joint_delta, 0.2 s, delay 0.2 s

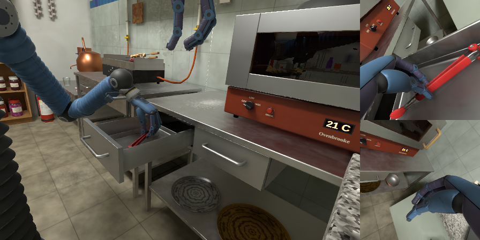R joints 112 17 -87 105 -113 92 -94, 692 125 998, 0 0 -100, 100 0 0, 20, tips 15 25 144, 23 60 142, 6 60 142, -10 61 137. L joints -2 36 10 137 31 -82 18, 517 400 660, 7 -1 -100, -100 3 -7, 9, tips 15 -27 144, 24 -50 143, 5 -51 141, -10 -57 137. Torso joints 226. Camera 774 -248 977, -17 92 -34, 97 21 7

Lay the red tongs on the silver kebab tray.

R500500500500500500500499t500499499i500500500m500500500r500501500 L487493495490488522493491t502479498i497511495m500509495r500501500
